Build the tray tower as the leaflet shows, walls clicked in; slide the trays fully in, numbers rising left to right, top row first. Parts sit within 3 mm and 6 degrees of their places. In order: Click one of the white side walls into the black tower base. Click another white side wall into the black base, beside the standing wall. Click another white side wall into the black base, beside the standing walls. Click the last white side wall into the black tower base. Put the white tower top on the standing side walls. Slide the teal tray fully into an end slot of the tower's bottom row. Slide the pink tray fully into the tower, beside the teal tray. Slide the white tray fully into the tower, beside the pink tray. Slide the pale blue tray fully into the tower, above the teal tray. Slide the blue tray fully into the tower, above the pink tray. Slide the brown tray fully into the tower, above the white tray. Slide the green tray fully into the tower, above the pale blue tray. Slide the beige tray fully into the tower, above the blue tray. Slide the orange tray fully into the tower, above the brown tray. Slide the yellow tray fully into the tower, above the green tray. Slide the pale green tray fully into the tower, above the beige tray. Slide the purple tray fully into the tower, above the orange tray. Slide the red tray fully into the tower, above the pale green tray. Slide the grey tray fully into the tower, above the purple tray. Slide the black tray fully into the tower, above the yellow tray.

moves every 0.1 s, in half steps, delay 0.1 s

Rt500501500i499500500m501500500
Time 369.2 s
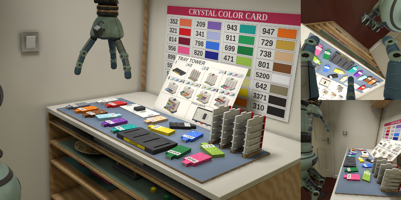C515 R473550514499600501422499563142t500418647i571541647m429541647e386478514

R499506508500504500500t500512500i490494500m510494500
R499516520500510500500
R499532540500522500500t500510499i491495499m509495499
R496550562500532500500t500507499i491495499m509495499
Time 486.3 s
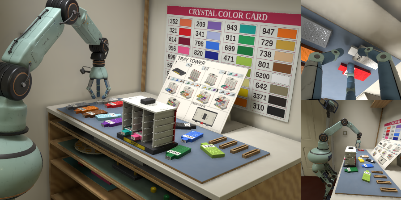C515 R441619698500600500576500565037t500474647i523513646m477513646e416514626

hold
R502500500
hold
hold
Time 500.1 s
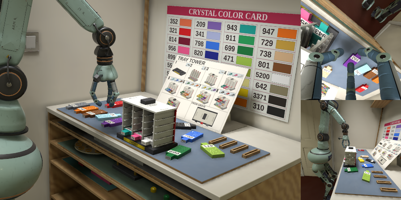C515 R464598600504600502421502561036t500473646i523513647m478513646e398479569

R525540626498422502500
R528542625498424502500
R528542623498424502500
R527544619500426502500
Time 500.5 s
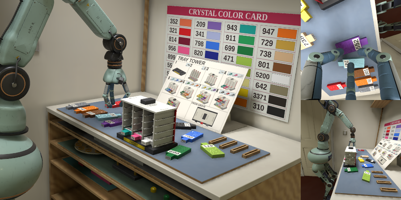C515 R469607626501600500400501508036t500473646i523513647m478513646e415486583

R523544612500430500500
R520542589500446500500
R514540564500462500500
R509532538502476500500
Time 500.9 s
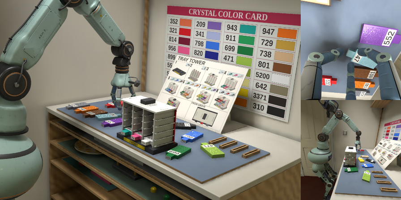C515 R474616648500600499407500462036t500473646i523513647m478513646e426497598

R504522515
hold
R500504500
hold
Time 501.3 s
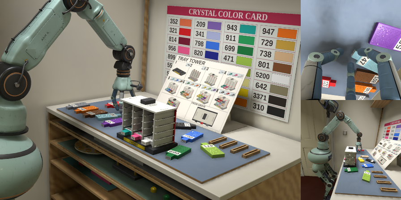C515 R475620651500600500410500456036t500473646i523513647m478513646e428501602

hold
R496506499
R492514497
R490522497500498502500
R492528497
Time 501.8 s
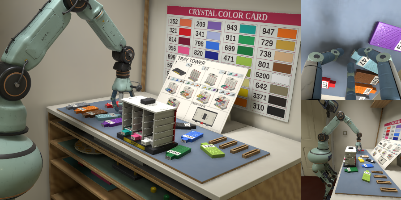C515 R474622651500600500410500456036t500473646i523513647m478513646e429501602

R496524499
R498516500
hold
Ri501501500
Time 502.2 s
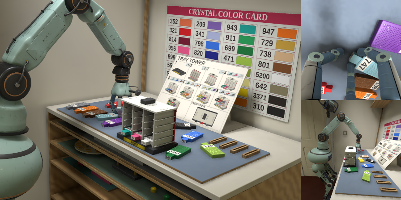C515 R473626650499600500411499455036t500473646i522512646m478513646e430503604

hold
Ri501502501m499502501
Rt500505501i496499501m504498501
R496502499t500511501i491495501m510495501
R494502497t500512500i490495500
R494504497t500502499i495499499m505499499
